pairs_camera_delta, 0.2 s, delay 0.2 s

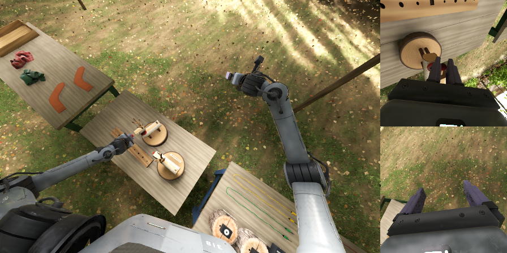R 244 -253 651, 4 -48 87, 98 19 6, 94. L -426 76 911, -11 -20 97, -55 -80 -23, 17. Base. Head 15 69. Camera 1870, 0 -36 -93

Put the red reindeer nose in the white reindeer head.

R: position x=+0 y=+0 z=+0 | L: position x=+2 y=+1 z=-1 grip=-1 | base forward=+0 left=+0 turn_left=+0.0
